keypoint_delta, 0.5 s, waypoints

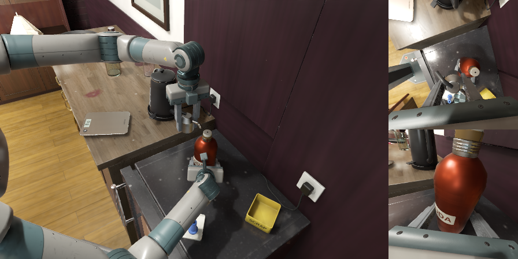R 77 805 680, 3 51 86, 100 0 -4, 89. L -1 575 649, 0 100 1, 93 -1 37, 49. Base. Camera 855, 3 68 74, 100 -4 0

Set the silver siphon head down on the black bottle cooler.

R500500499511501501491500501 L449514486494500468504499525 B500500500
